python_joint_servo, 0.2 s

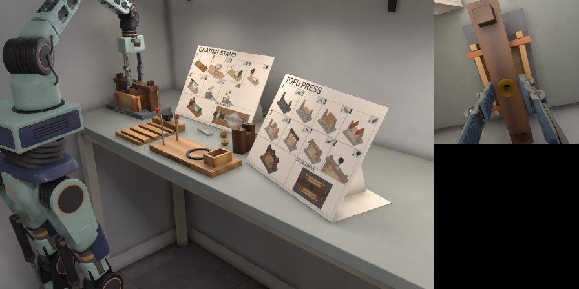R joints -24 56 -7 60 7 64 116, 638 228 137, 0 1 -100, -99 17 0, 43. Torso joints 452. Base. Camera -738 -1237 612, 74 56 -37, 59 -81 -5
arm.servo_j([-0.419, 0.985, -0.130, 1.041, 0.130, 1.117, 2.032])
arm.gripper.move(0.043)
torso.move(0.452)
base.move(0.000, 0.000, 0.000)

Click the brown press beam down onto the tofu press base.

arm.servo_j([-0.418, 0.983, -0.131, 1.033, 0.129, 1.135, 2.031])
arm.gripper.move(0.033)
